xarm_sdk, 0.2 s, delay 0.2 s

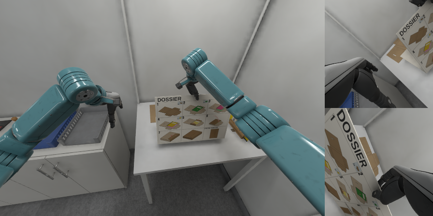R 608 -169 1167, -12 -47 -87, 96 17 -22, 0, tips 15 37 123, 21 49 124, 2 49 123. L 478 196 1163, 0 0 -100, -100 0 0, 71, tips 15 12 123, 16 -104 124, 6 -43 75. Base. Camera 118 0 1498, 77 1 -64, 1 -100 0
right.set_servo_cartesian([607.6, -168.9, 1166.9, -165.9, 25.6, 106.1])
right.set_gripper_position(0)
right.move_thumb(15.3, 37.5, 123.0)
right.move_index(21.2, 49.1, 123.7)
right.move_middle(2.1, 48.9, 122.9)
left.set_servo_cartesian([478.2, 196.3, 1163.5, 180.0, 0.0, -90.0])
left.set_gripper_position(629)
left.move_thumb(15.3, 12.3, 123.0)
left.move_index(15.5, -104.2, 124.3)
left.move_middle(5.8, -43.3, 74.8)
base.move(0.0, 0.0, 0.0)

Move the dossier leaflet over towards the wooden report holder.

right.set_servo_cartesian([607.7, -168.8, 1173.8, -165.9, 25.6, 106.1])
right.move_thumb(19.9, 70.1, 105.6)
right.move_index(18.8, 27.8, 111.0)
right.move_middle(5.3, 40.7, 118.1)
left.set_servo_cartesian([478.1, 196.4, 1163.4, 180.0, 0.0, -90.0])
left.set_gripper_position(632)
left.move_thumb(15.2, 12.0, 123.1)
left.move_index(15.9, -105.7, 124.2)
left.move_middle(5.7, -43.9, 75.0)
